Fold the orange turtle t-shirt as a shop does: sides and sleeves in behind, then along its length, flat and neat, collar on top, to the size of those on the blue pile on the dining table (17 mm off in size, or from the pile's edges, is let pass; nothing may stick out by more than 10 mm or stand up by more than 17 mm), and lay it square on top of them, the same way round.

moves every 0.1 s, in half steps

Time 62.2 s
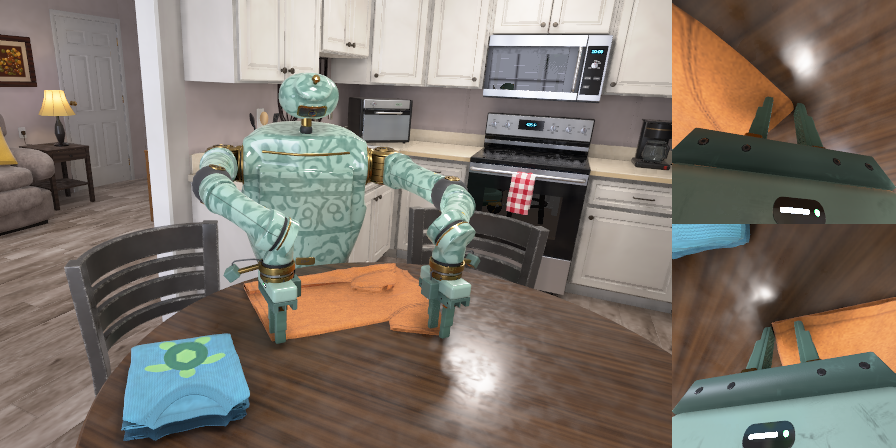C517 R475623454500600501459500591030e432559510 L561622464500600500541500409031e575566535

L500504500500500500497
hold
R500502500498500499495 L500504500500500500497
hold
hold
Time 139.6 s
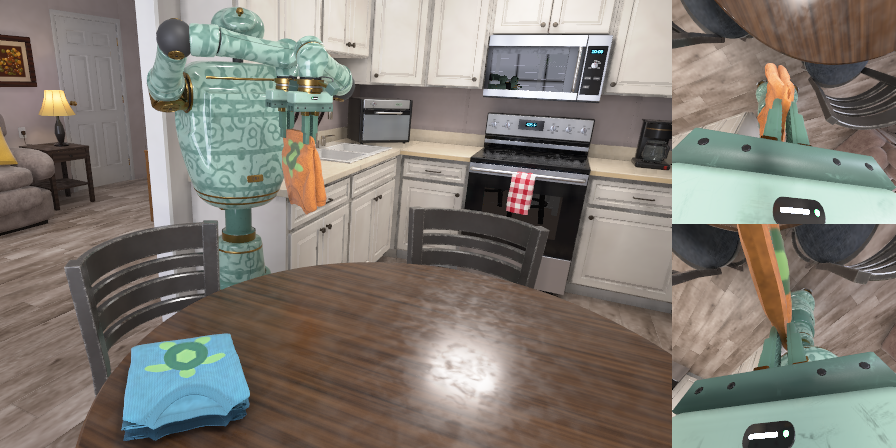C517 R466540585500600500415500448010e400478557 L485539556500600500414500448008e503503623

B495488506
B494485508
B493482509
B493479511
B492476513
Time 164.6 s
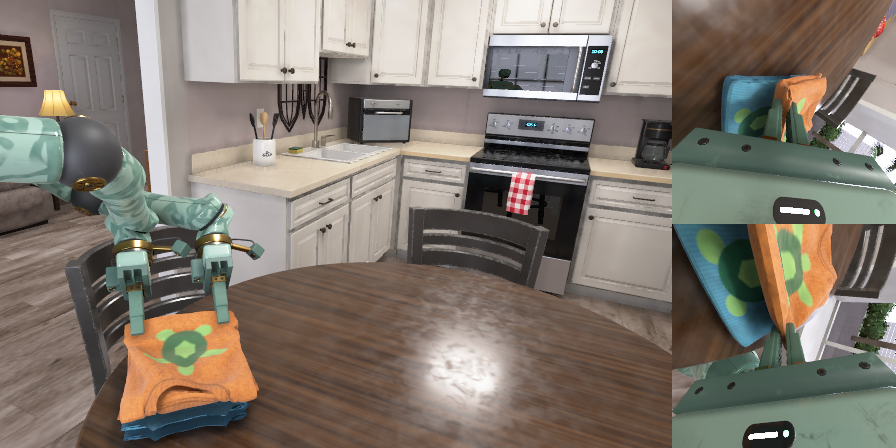C517 R423604419526570433525428435008e422523397 L456603432527569433525428435007e373562490

R493520513495500497500e476530518 L493522513
R494518511496500497500e482528511 L496518511496500499500
R496516509e486524507 L496514509496500499500
R496514507498498500500e486520507 L496514507
R497508505 L497508504498500498500
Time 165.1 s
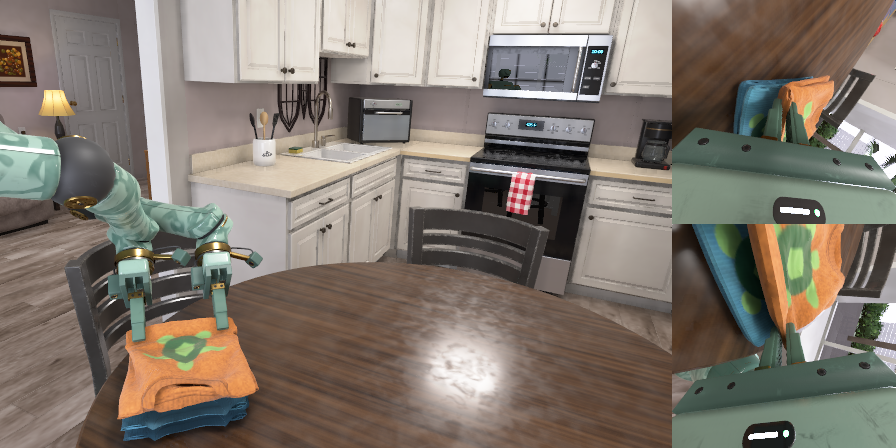C517 R422609421527567431525426438008e417530401 L455608434527567431525426437007e370564490

hold
hold
hold
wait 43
L498500500
R496500499
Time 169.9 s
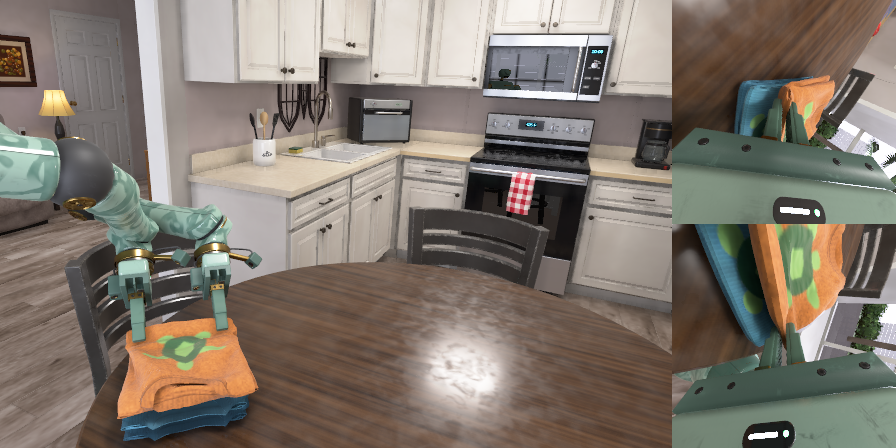C517 R422609422527567431525426438008e416531401 L455608434527567431524426438007e370565490

R494502499 L496500501
R494502499 L494500501
R494500499 L494502501
L496502499
R496500499
R498500500
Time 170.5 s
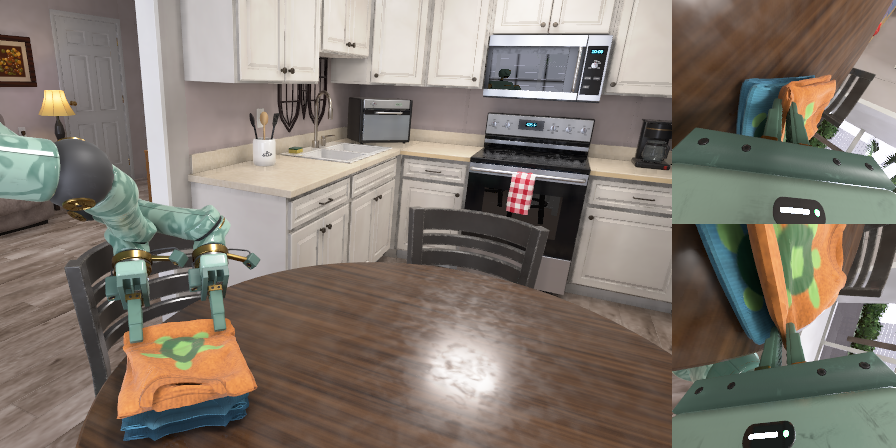C517 R421609421527567431525426438008e416531401 L454608434527567431524426438007e369565491

hold
hold
R500498500500502500510 L498496498500500500508
R500496498500502500516 L499496496500500500516
R501494496 L501494496
R501494494500500500508 L501494496500500500508
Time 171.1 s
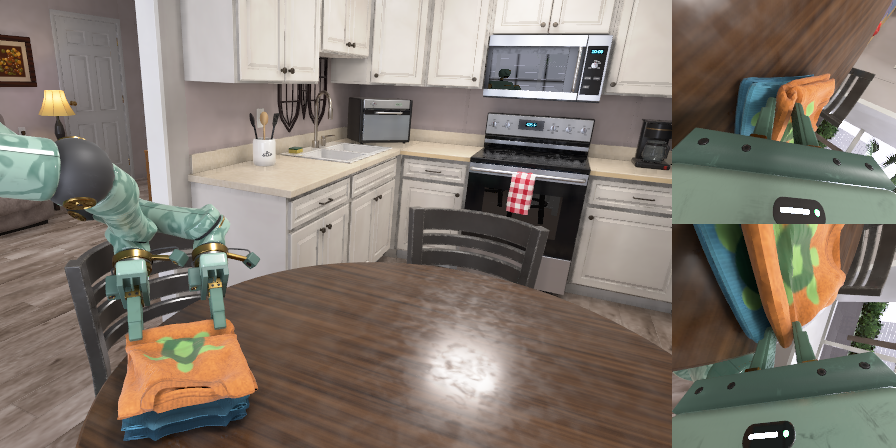C517 R421609421527567431524426437032e417531401 L454608434527567431524426438032e369565491

L501494496
R501496496500500500508 L501496494500500500508
R501494496 L501496494
R501494496 L501496496
R501496496 L500496498
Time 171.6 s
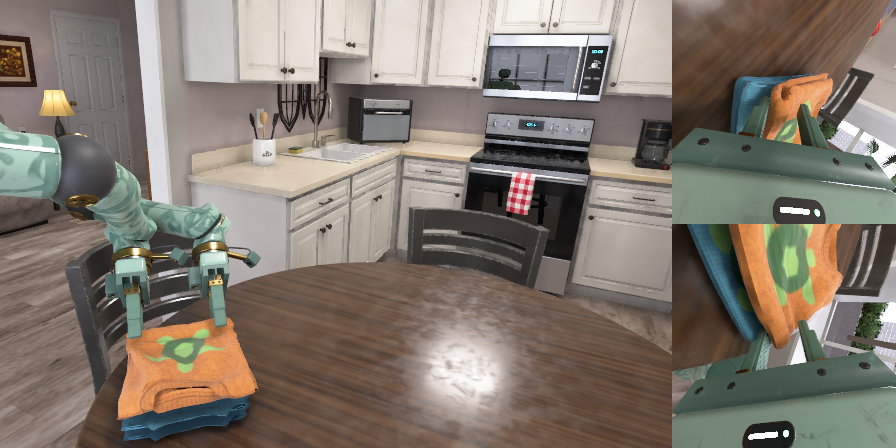C517 R422608420527567431525426437040e418530400 L455607433527567431524426438039e370565490

hold
hold
hold
R497500504 L497498504502500500500
R496500507504500501500 L497500505504500503500
R494500509508500502500 L496500509505500503500
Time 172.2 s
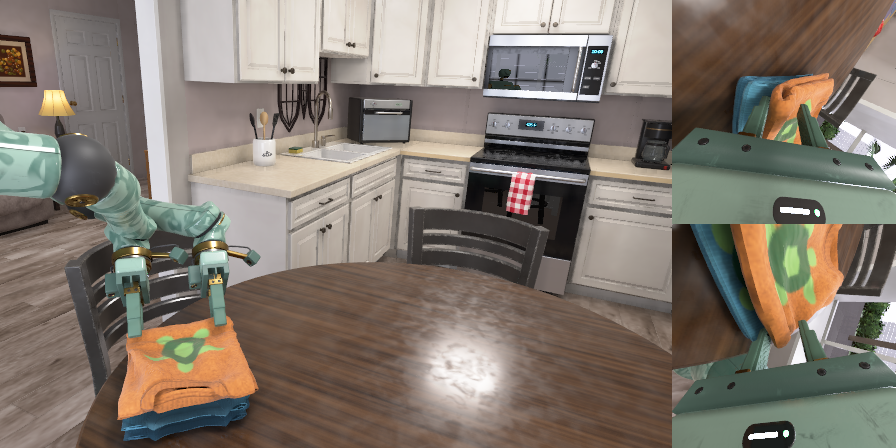C517 R421608421526569432525427436040e418529400 L454607434526568432525427436039e370564491

R496500509507500504500 L496500511507500504500
R496500511507500504500 L493498513510500502500
R493500513509500504500 L493500513510500502500
R493500513510500502500 L493500513509500504500
R494500511508500502500 L496500511507500504500
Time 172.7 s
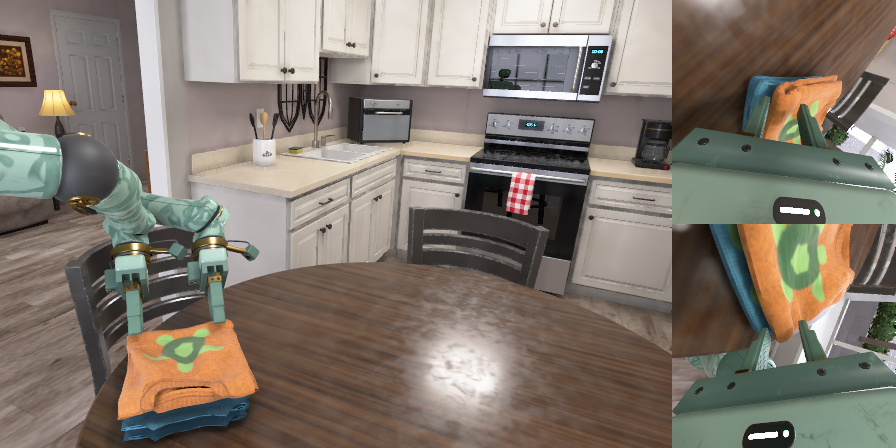C517 R420608424525574438527433431040e419529399 L453607437525574438527433431039e370562493

R496500509507500504500 L496498509507500504500
R496500509505500503500 L496500507
L497500505
L498500502502500500500
hold
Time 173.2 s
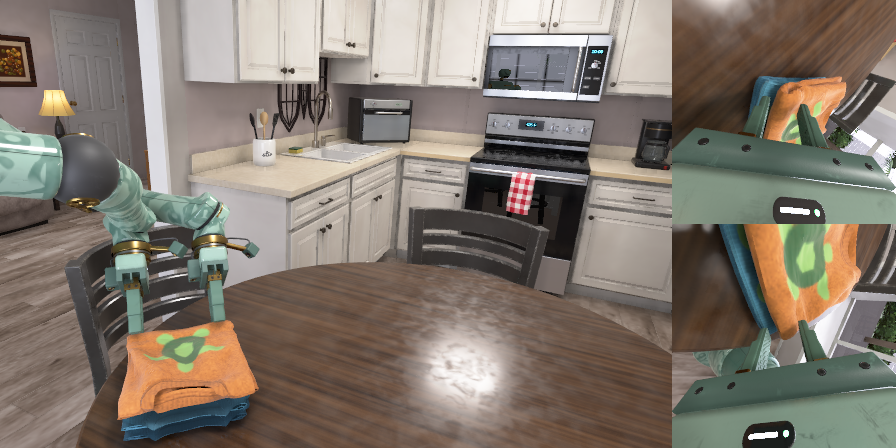C517 R419608426523576440528435429040e420529398 L452607439524577440528436429039e370561494

hold
hold
hold
R498496502509500504503 L498498502507500504504
R497492504517500507507 L497494504517500507507
R497492504521500508500 L499492504521502508500
